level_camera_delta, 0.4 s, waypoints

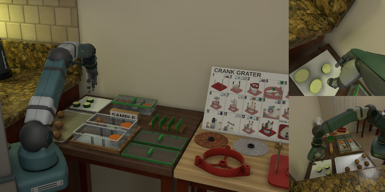R -289 706 1845, -6 97 -23, 19 24 95, 25, tips 15 19 124, 15 75 125, 6 43 74. Base. Camera 797, 0 38 93, 100 1 0

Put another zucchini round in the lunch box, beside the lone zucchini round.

R494526518504494497501t500500500i499500500m500500499 B500500500
